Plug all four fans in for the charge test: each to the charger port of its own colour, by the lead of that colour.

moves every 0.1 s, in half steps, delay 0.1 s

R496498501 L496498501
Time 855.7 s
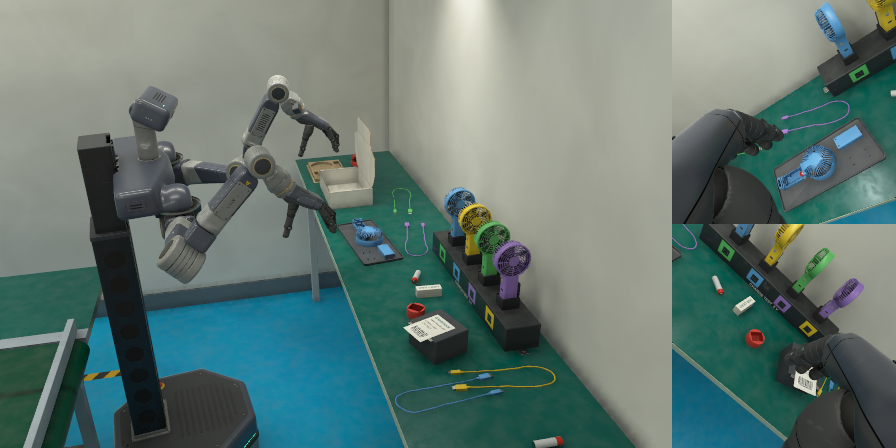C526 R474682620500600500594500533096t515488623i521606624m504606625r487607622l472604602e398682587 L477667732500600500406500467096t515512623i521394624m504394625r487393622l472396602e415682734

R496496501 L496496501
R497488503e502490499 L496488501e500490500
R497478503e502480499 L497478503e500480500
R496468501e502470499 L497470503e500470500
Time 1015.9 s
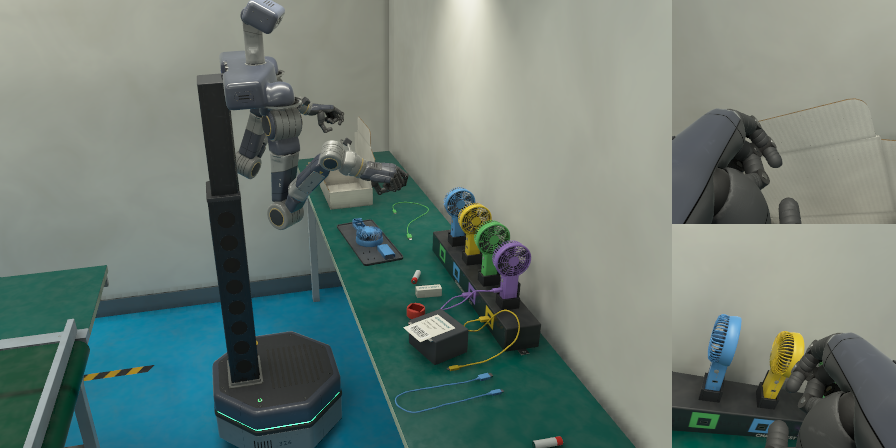C526 R536690698540588525591463484015t518525606i517568607m507543574r490540566l478539560e449713717 L490690864547588493422537449017t517475606i517430608m506456574r490460566l478461559e403708821

B500439500
B499436499
B499433499
B500432499
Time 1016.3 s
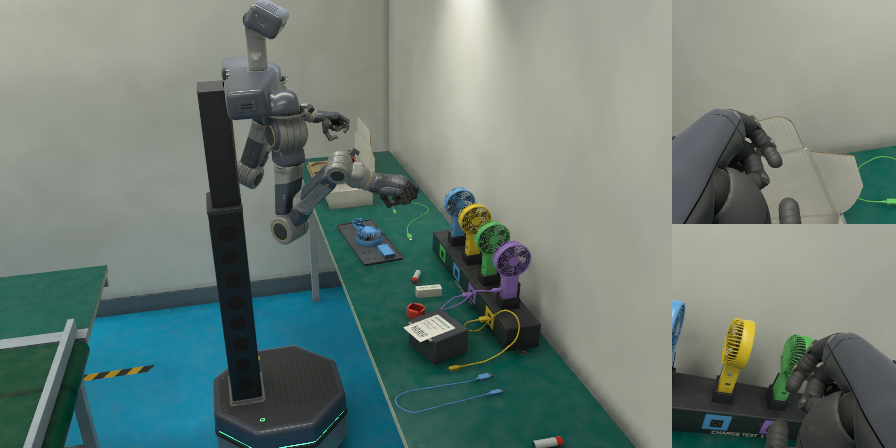C526 R541690671540588525591463484015t518525606i517568607m507543574r490540566l478539560e454713691 L496690838547588493422537449017t517475606i517430608m506456574r490460566l478461559e409708795

B500433500
B500434500
R499498502 B500436500
B500439499
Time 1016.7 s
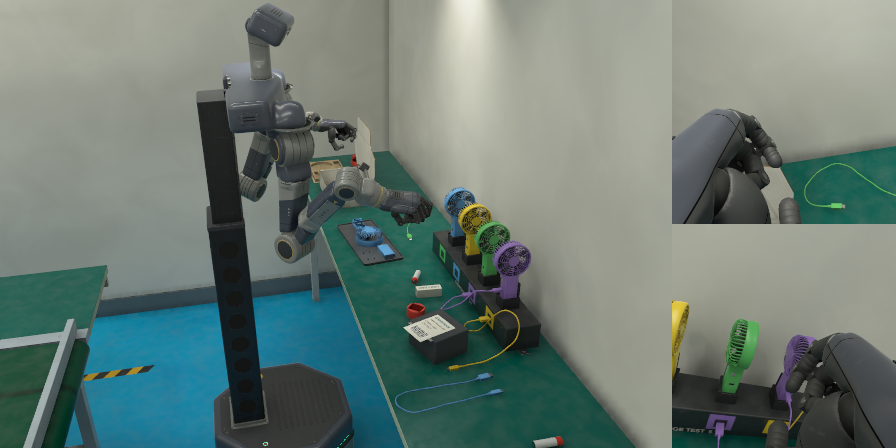C526 R547690642540588525591463484015t518525606i517568607m507543574r490540566l478539560e460713662 L502690808547588493422537449017t517475606i517430608m506456574r490460566l478461559e415708766

B500444499
B500449500
B500455500
B499462500
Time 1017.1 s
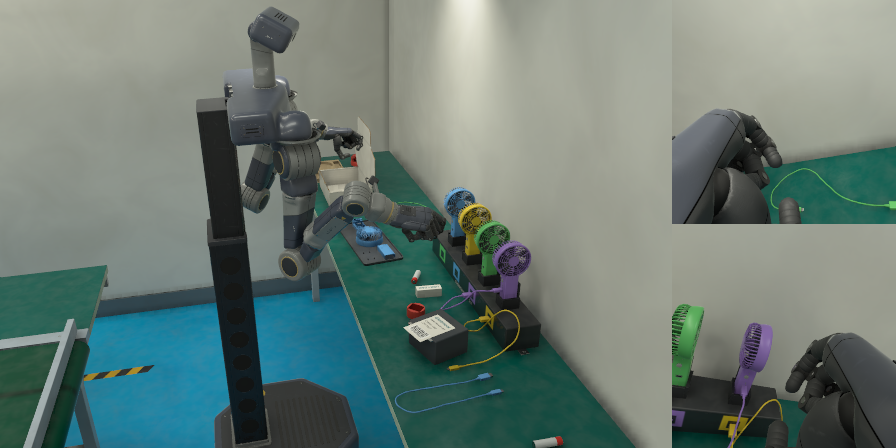C526 R553690615540588525591463483015t518525606i517568607m507543574r490540566l478539560e466713632 L507690782546588493422537449017t517475606i517430608m506456574r490460566l478461559e421708737

B500469500
B500477500
B500486499
B500494499
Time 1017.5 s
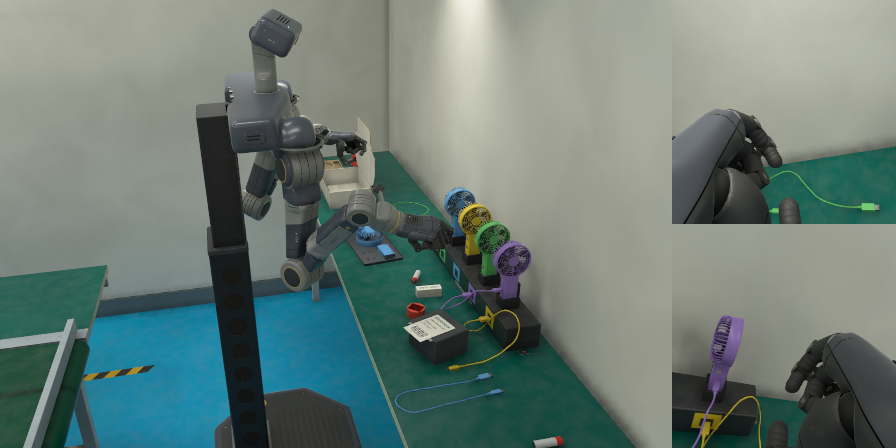C526 R555690605540588525591463483015t518525606i517568607m507543574r490540566l478539560e468713623 L509690772546588493422537449017t517475606i517430608m506456574r490460566l478461559e422708728

hold
hold
hold
hold
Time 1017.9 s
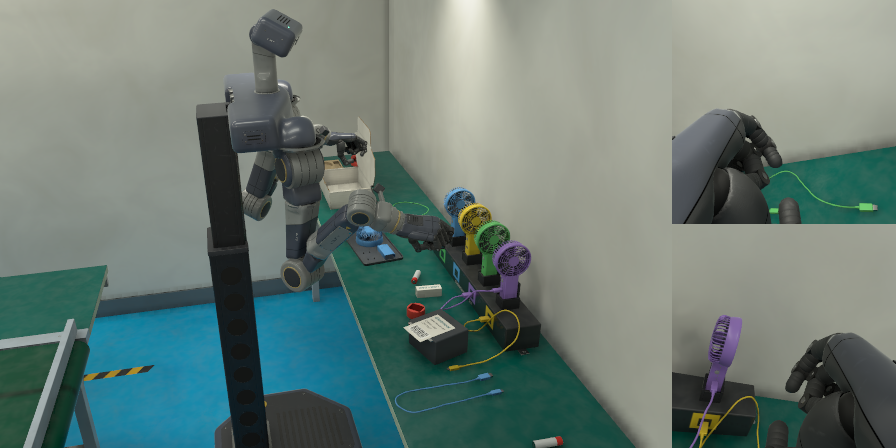C526 R554690606540588525591463483015t518525606i517568607m507543574r490540566l478539560e468713622 L509690772547588493422537449017t517475606i517430608m506456574r490460566l478461559e423708726

hold
hold
hold
hold
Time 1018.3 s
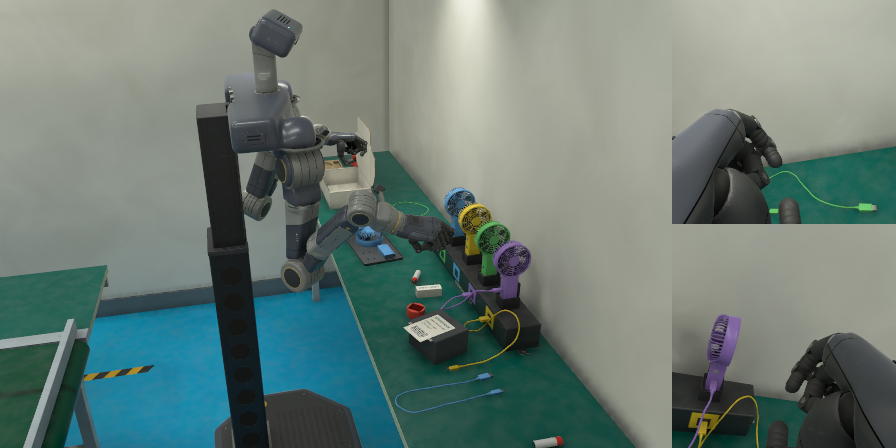C526 R555690605540588525591463483015t518525606i517568607m507543574r490540566l478539560e468713622 L509690771547588493422537449017t517475606i517430608m506456574r490460566l478461559e423708726

hold
L498502501
L501510504496500501500
L503522512494498502500e514506492
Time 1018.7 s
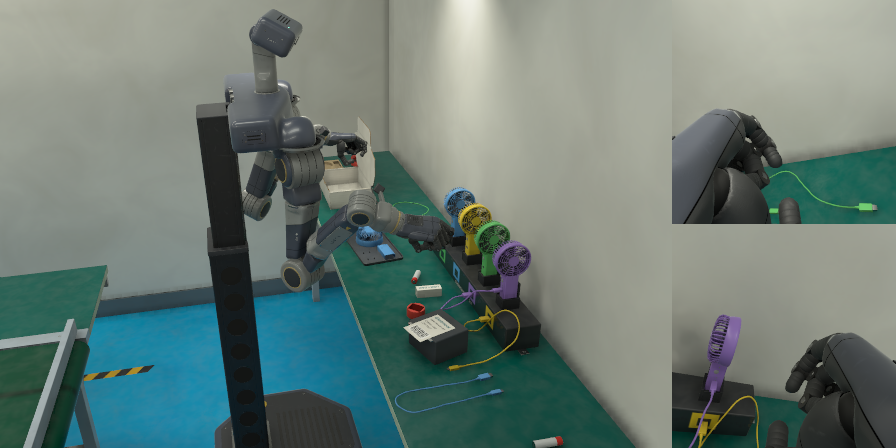C526 R555690605540588525591463483015t518525606i517568607m507543574r490540566l478539560e468713622 L509690772546588492422537449017t517475606i517430608m506456574r490460566l478461559e423708726

L507536517490498503500e525508485
L510550522487498504500e531510483
L515562523484498502500e536512481
L522572519482500503500e545514481
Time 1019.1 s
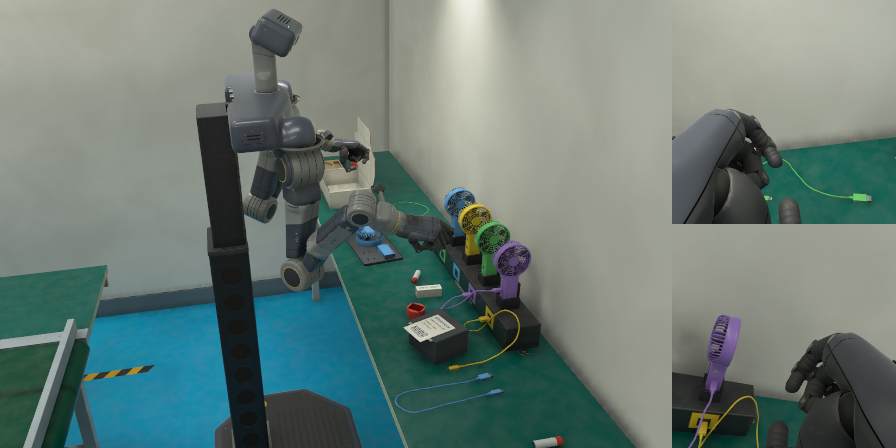C526 R555690605540588525591463483015t518525606i517568607m507543574r490540566l478539560e468713622 L512700775545588485422530445017t517475606i517430608m506456574r490460566l478461559e427709724

L529580515483502505500e553512483
L538586510483504505500e558510485
L547588505483508505500e564508492
L558586498483512505500
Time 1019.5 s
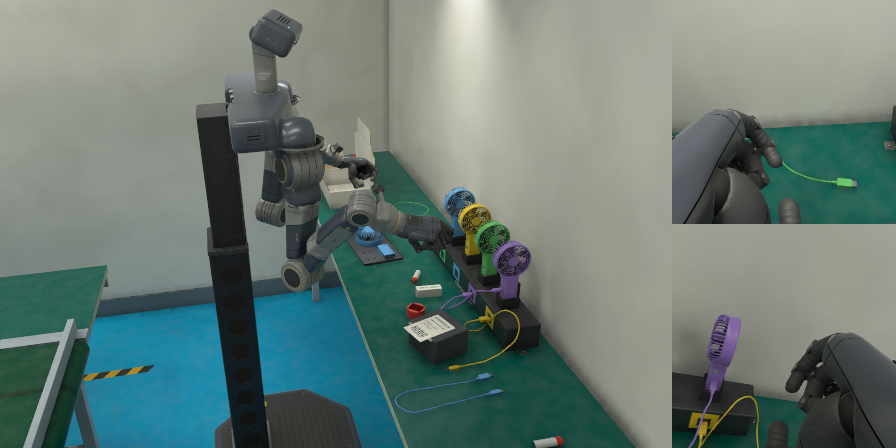C526 R555690605540588525591463483015t518525606i517568607m507543574r490540566l478539560e468713621 L521720778541586470419519444017t517475606i517430608m506456574r490460566l478461559e442713720

L566582492487516504500e572502504
L571574488489518505500e572500513
L572564490493520504500e571496521
L572554490497524505500e568492528
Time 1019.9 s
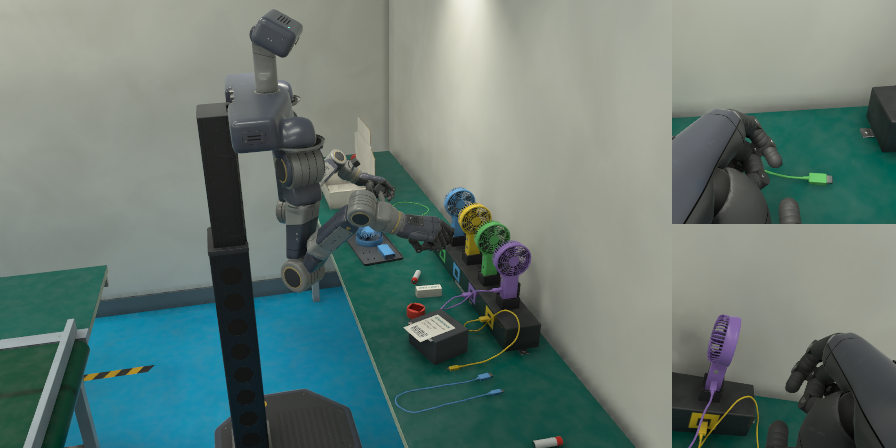C526 R555690605540588525591463483015t518525606i517568607m507543574r490540566l478539560e468713622 L534735776533584458413511453017t517475606i517430608m506456574r490460566l478461559e455713721

L569546495499526504500e566488535
L562538499504526505500e560484541
L554530506506526507500e552482543
L543524511508524506500e546480545
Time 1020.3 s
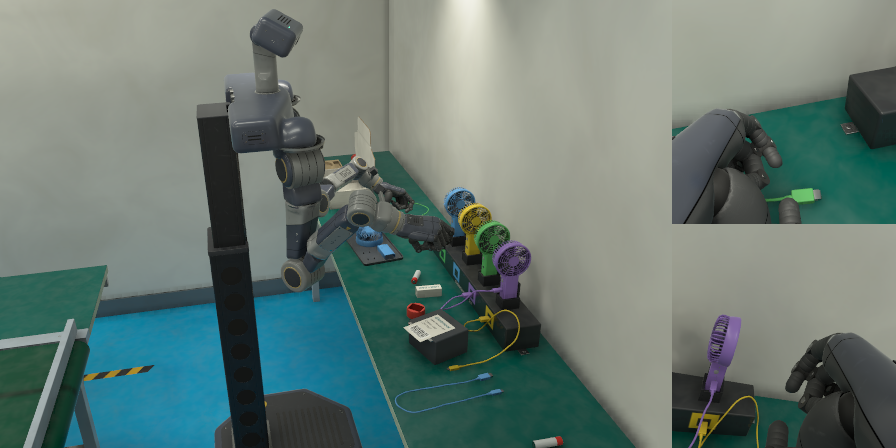C526 R555690605540588525591463483015t518525606i517568607m507543574r490540566l478539560e468713622 L550746775519586453404507474017t517475606i517430608m506456574r490460566l478461559e472709731

L532520516508522506500e538480545
L522516519510520506500e531480543
L512512521510518507500e524482539
L507510519508514506500e518484534
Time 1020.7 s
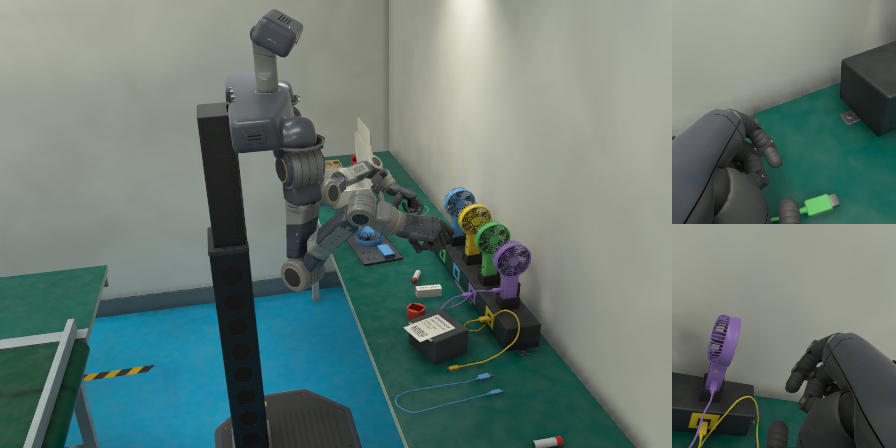C526 R555690605540588525591463483015t518525606i517568607m507543574r490540566l478539560e468713622 L555750778509589456401504489017t517475606i517430608m506456574r490460566l478461559e478706738

L503508518505510505500e514486527
L499504513505508505500e510490520
L498500507
L499500502
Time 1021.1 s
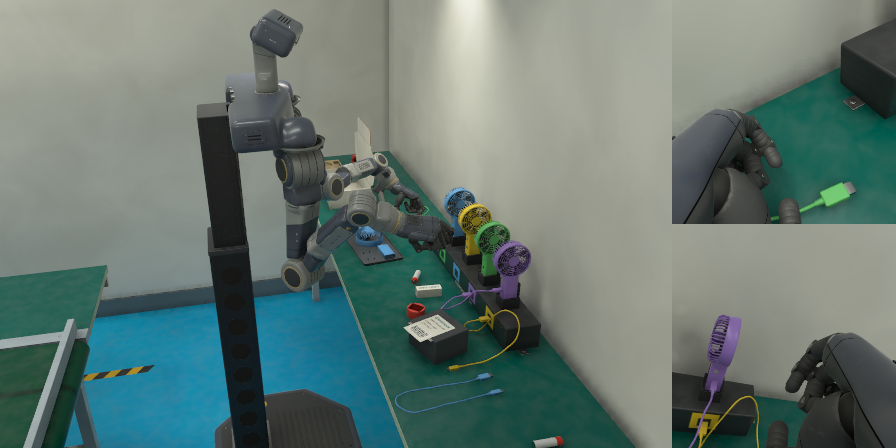C526 R555690605540588525591463483015t518525606i517568607m507543574r490540566l478539560e468713622 L556752782501591459400500496017t517475606i517430608m506456574r490460566l478461559e482703745

hold
hold
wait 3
L497496497
hold
